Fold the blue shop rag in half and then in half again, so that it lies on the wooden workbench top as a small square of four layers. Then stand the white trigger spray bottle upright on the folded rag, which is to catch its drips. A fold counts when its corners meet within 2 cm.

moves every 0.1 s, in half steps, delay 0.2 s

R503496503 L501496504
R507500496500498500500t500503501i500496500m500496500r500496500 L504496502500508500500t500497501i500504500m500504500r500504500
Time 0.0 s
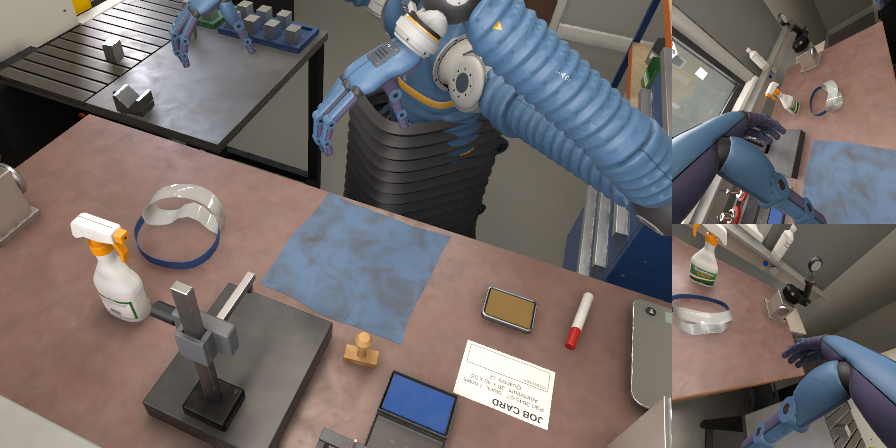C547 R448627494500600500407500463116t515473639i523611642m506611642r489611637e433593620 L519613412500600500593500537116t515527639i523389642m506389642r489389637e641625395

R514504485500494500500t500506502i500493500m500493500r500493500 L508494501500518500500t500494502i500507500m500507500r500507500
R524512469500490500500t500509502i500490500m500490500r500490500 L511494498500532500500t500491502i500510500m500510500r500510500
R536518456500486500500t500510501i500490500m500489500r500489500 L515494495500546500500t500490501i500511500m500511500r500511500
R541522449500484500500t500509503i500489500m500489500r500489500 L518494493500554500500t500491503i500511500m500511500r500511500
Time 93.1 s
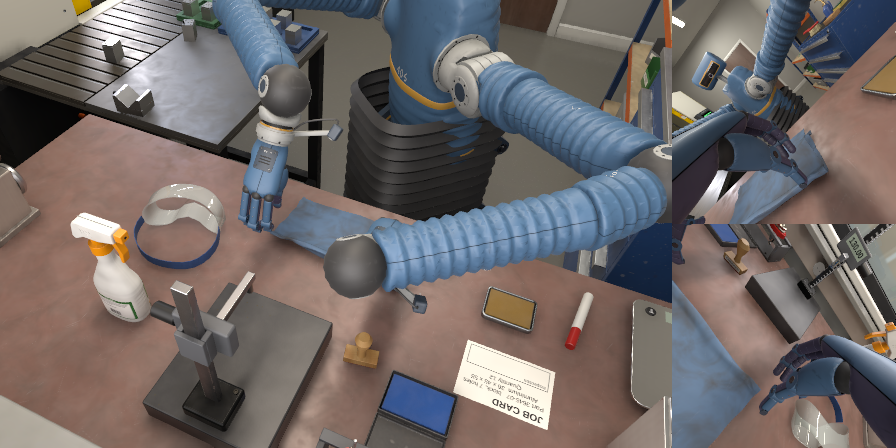C547 R479667422492599513471510405038t515515644i523568642m506568642r489569638e451612555 L535672394511596528459530414032t515482644i523435643m506435642r489435637e631615394

R475498551476472531500 L531492526493500514500e541464526
R470504557475468532500 L532496531493500516500e546460532
R467508563473466533500 L533498532492500518500e550468534
R465516564473466533500 L533500532492500518500e550474534
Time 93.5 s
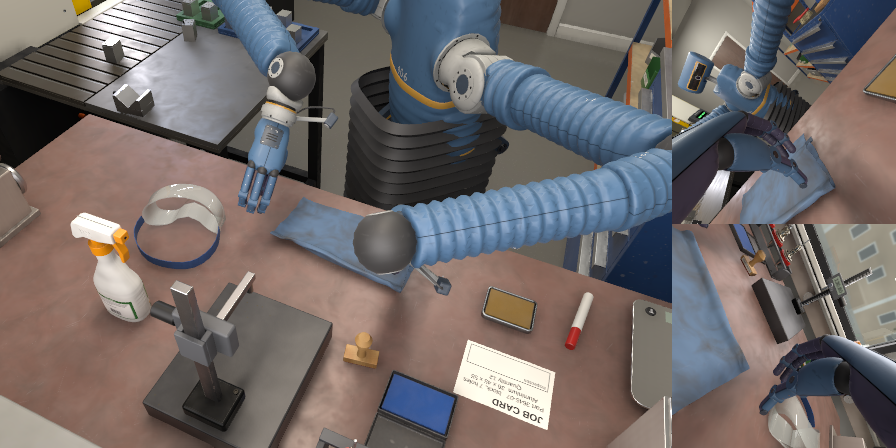C547 R472666431469595491492488401038t515515644i523568642m506568642r490569638e442607571 L541670398500597523456521413032t515482644i523435643m506435642r489435637e641611399

R464522565473466533500 L533502530493500516500e548474535
R462530567475466535500 L530506529493502516500e541478533
R466530561476470531500 L524510525492502515500
R470526552478474527500 L517512520493500514500
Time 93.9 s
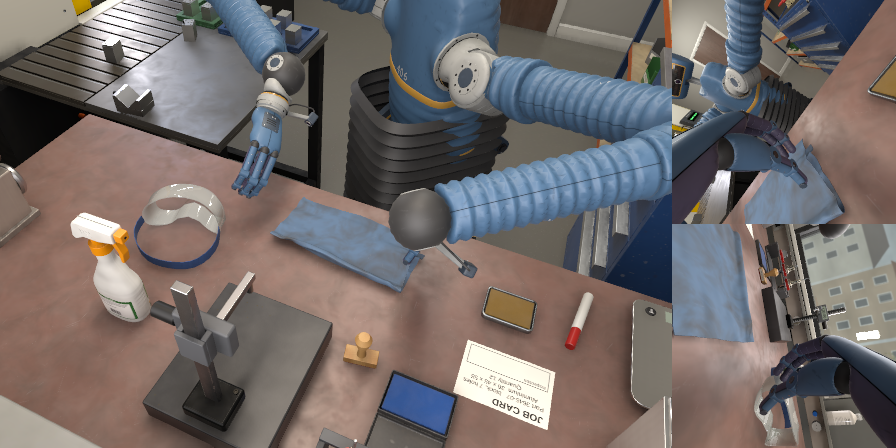C547 R464670443452580464522471407038t515515644i523568642m506568642r490569638e431612591 L547671404487598517454510412032t515482644i523435643m506435642r489435637e653603407

R476520539484480521500 L510514515496500511500
R482516531487484516500 L508512512498500507500
R489506518 L505506506
R497502508497498503500 L503500503498500501500
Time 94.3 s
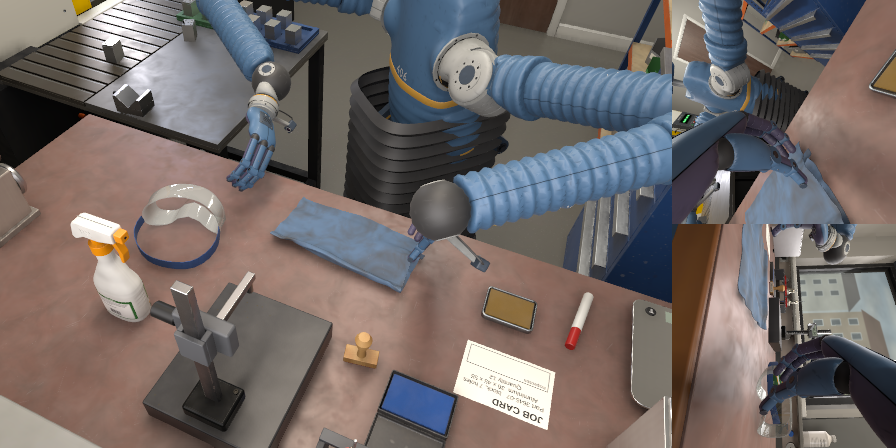C547 R458675452446564445544465417038t515515644i523568642m506568642r490569638e423627609 L549675408478597514453502412032t515482644i523435643m506435642r489435637e660600413

hold
hold
hold
L500502503505508509500
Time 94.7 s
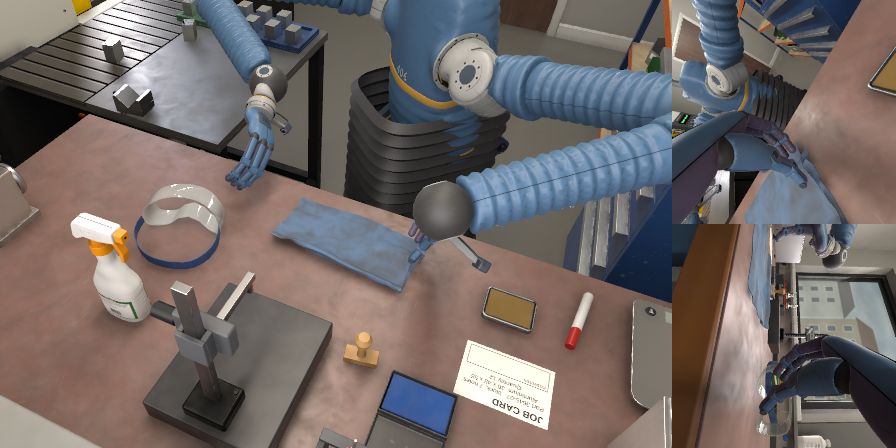C547 R457676453446561442547464419038t515515644i523568642m506568642r490569638e422631613 L550675408477596513453501412032t515482644i523435643m506435642r489435637e661599414

L500510500513516518500
L500518497515520521500
L499522498513518521500
L498522501508512512500
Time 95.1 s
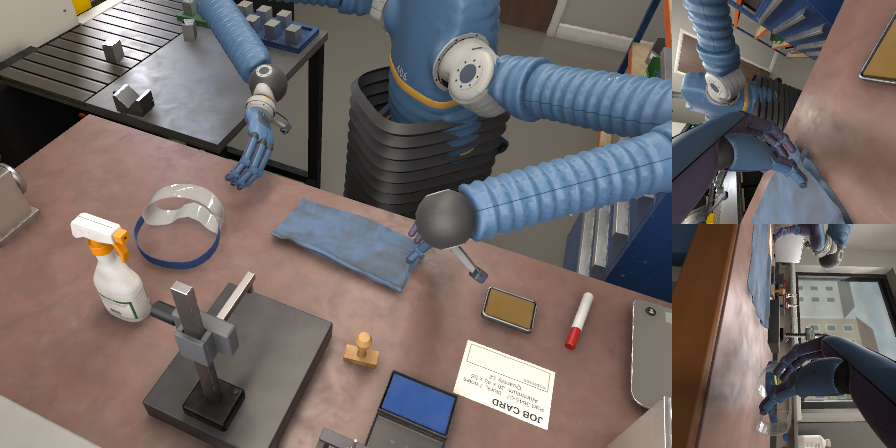C547 R457676453446561442547464419038t515515644i523568642m506568642r490569638e422631613 L549677408471593521446502416032t515482644i523435643m506435642r489435637e662602413

L500520503
L501514502
L501508502e493500495
L501504502
